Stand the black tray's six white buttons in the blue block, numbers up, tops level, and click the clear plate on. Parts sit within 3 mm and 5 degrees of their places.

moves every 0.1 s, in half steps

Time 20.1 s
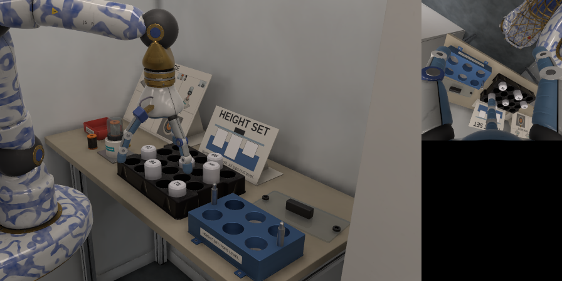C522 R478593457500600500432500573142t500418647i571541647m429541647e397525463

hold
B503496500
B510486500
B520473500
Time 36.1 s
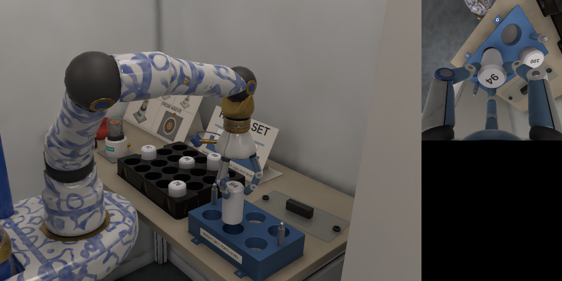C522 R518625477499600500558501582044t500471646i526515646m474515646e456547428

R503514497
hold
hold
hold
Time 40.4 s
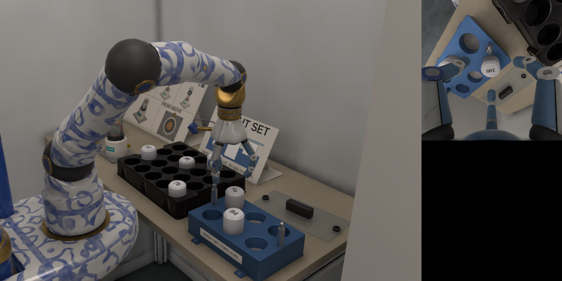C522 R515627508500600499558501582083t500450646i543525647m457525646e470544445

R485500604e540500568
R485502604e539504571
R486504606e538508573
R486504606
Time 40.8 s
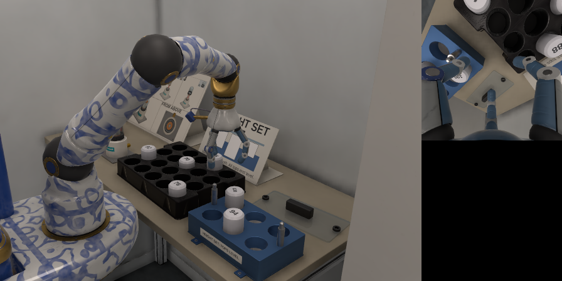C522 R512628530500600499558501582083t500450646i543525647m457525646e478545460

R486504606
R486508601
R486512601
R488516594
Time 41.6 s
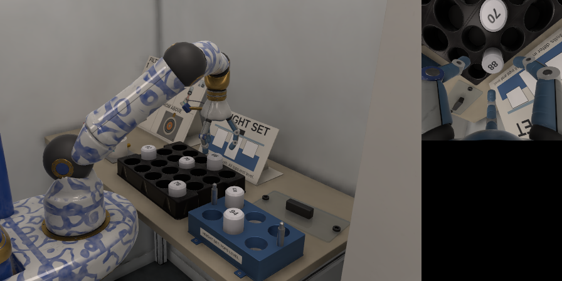C522 R508635565500600499558501582083t500450646i543525647m457525646e488554489

R500516500
hold
hold
hold
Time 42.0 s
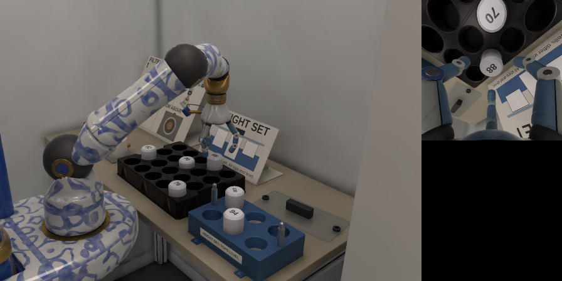C522 R508637565500600500558500582083t500450646i543525647m457525646e489555489

hold
R502512499t500503500i498499500m503499500
R501524497t500509500i493496500m508496500
R501534497t500512500i490494500m511494500
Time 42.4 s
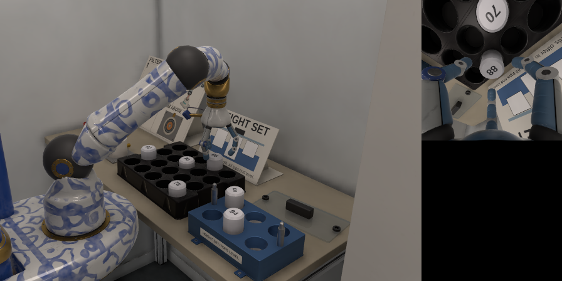C522 R508640565500600500558500582073t500456647i539523647m461522646e490556489

R501534497t500512500i490494500m510494500
R499526498t500512500i489494500m510494500
R500516500t500508500i493496500
Rt500504499i494497498m505497499
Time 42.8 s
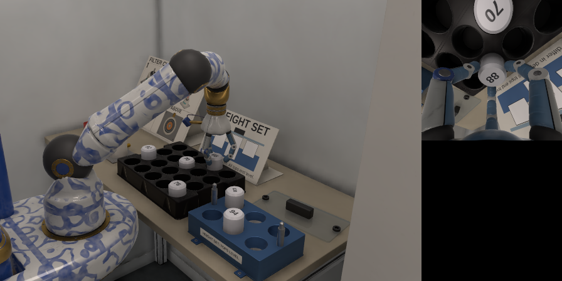C522 R508645565500600500557500582048t500469647i529516647m472516646e491558489

Rt500508497i489494496m511494496
Rt500513496i484491494m516491494
Ri484491494
Rm514492495
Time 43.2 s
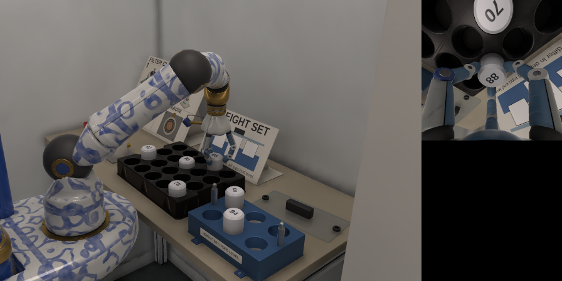C522 R508645565500600500558500582044t500470646i527515646m474515646e491558489

hold
hold
R502498499
hold
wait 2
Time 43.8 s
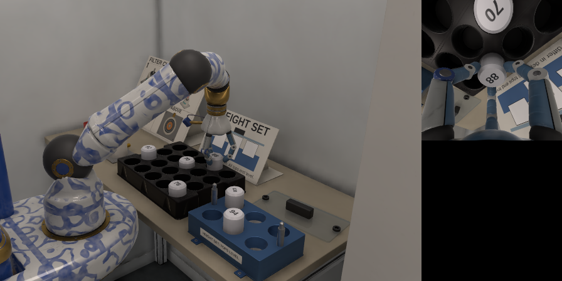C522 R508645564500600500558500582044t500470646i527515646m474515646e491558489

R500484500
R500466500
R500444500
R499432498
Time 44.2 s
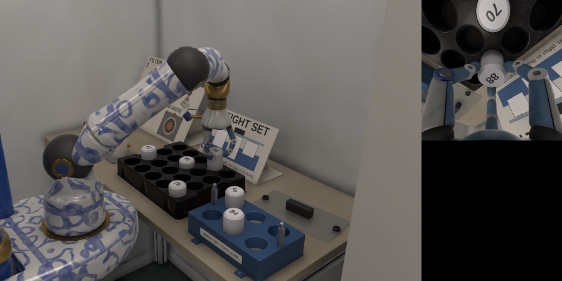C522 R508639564500600500558500582044t500470646i527515646m474515646e489555488

R502430495
R507436485
R520446461
R529452436
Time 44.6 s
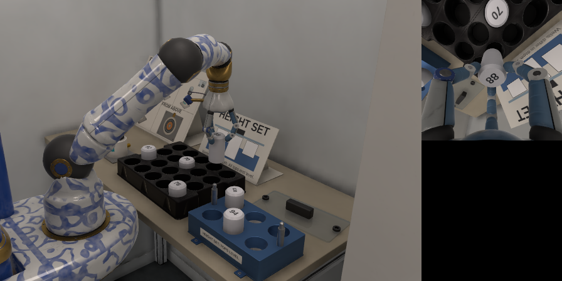C522 R510625561500600500558500582044t500470646i527516646m474515646e486550484

R540462417
R544472407
R545480404
R545486404
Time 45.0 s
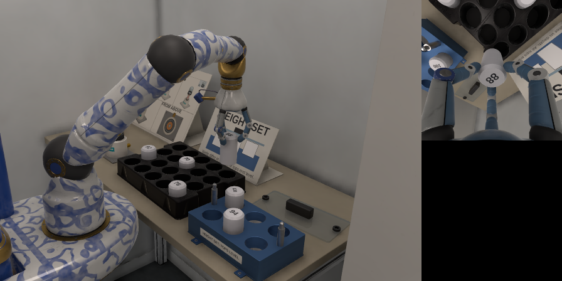C522 R519619542500600501557499582044t500470646i527516646m474515646e482547469

R547490402t500511496i486491495
R546494400
R546496400
R544498400
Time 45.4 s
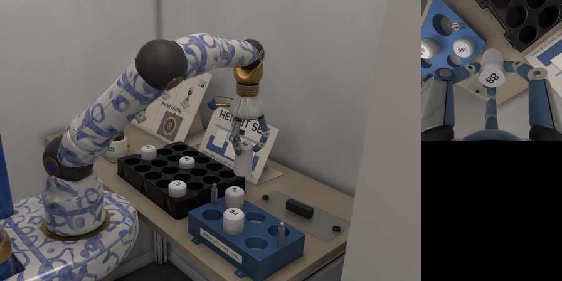C522 R528617521500600501557499582044t500470646i527515646m474515646e479547456

R544502400
R542504401
R542506401
R542508401
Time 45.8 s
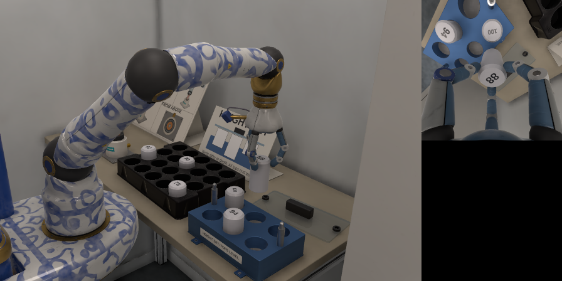C522 R537618500500600501557499582044t500470646i527515646m474515646e476550446

R541514399
R538520402
R532526415
R524530433
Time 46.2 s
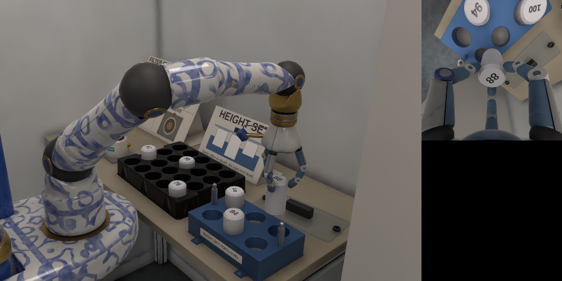C522 R544622480500600501557500582044t500470646i527515646m474515646e476554437

R513530461
R504528483m513491494
R501518497
hold
